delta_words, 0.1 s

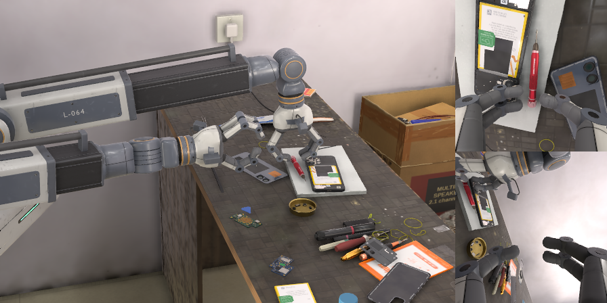R 75 703 1411, 96 0 27, 5 -98 -18, 32, tips 0 -25 129, 12 24 130, -12 24 131. L 168 850 1608, 11 99 1, -97 11 -21, 23, tips 0 20 129, 12 -19 130, -12 -19 130. Camera 875, 0 46 89, 100 -1 0

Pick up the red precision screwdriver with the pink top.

R close 1i500500499m500500500 L right 1 down 5 away 2 tipaway 0 open 1t500500500i500499500m500499500
